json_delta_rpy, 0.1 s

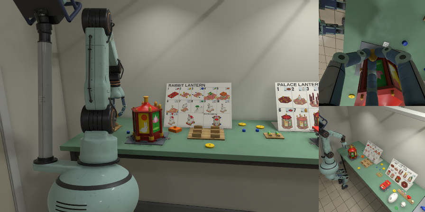R 291 76 959, 0 1 -100, 98 -22 0, 10, tips 0 -11 146, 12 7 146, -12 7 146. Base. Camera -889 -477 1274, 94 25 -21, 25 -97 -4

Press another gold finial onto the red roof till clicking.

{"arm": {"position": {"x": 3.0, "y": -17.6, "z": 12.0}, "rotation": {"roll": -0.1, "pitch": 0.0, "yaw": -3.2}, "grip": 0.14}}
